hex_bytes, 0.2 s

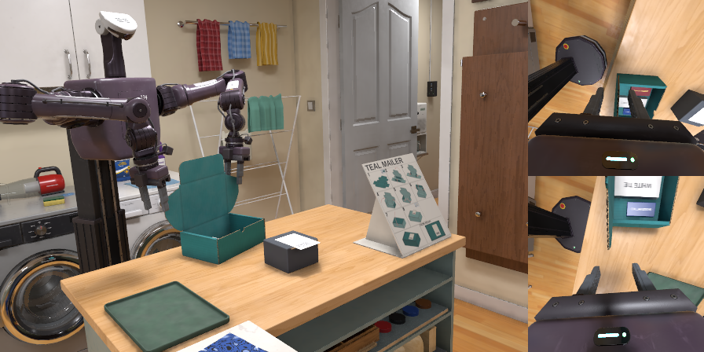R -333 326 1265, 8 99 12, 87 -1 -49, 58. L -128 325 1574, -9 99 -10, 79 1 -61, 44. Base. Camera 1366, -1 20 98, 100 5 0

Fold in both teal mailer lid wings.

9227D182D80B80887478F8057FA7FF80080080099A800800800
